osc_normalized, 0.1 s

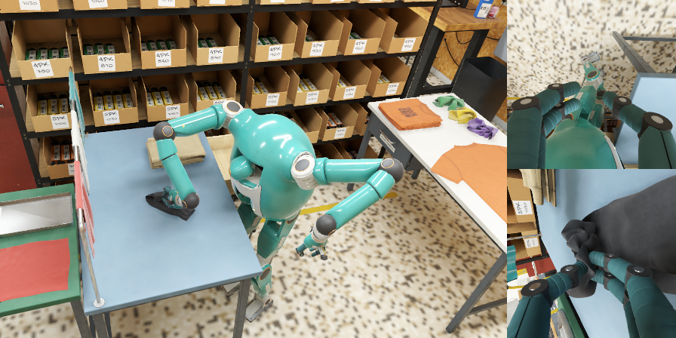R 378 -254 852, 1 -82 -57, -1 57 -82, 0, tips 0 -12 145, 12 5 146, -12 4 145. L 162 415 961, -11 -23 -97, 91 -41 0, 27, tips 0 23 146, 12 -21 147, -12 -21 147. Base. Camera 1125 980 2279, -55 -52 -65, -74 66 10

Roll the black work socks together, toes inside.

[0.000, 0.000, 0.000, 0.000, 0.000, 0.000, 1.00, 0.000, 0.000, 0.000, 0.000, 0.000, 0.000, 0.000, 0.000, 0.000, 0.000, 0.000, 0.000, 0.000, 0.000, 0.000, 0.57, 0.000, 0.000, 0.000, 0.000, 0.000, 0.000, 0.000, 0.000, 0.000, 0.000, 0.000, 0.000]
